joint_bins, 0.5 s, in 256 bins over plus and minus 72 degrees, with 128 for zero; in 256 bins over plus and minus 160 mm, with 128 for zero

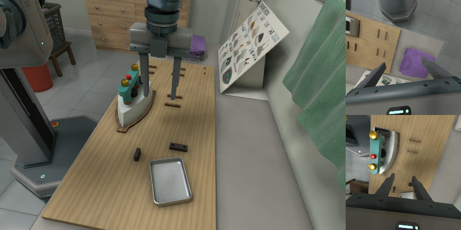R joints -18 123 16 108 119 -76 137, 492 -483 146, 0 1 -100, 92 -38 -1, 62. L joints 119 5 -99 62 -62 98 -124, 660 -14 263, 0 0 -100, 0 100 0, 128. Torso joints 539. Base. Camera 393 -882 448, 24 69 -68, 96 -28 6

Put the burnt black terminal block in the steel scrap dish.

113 122 125 110 123 135 114 123 128 128 128 128 128 128 128 255 128 128 128 128
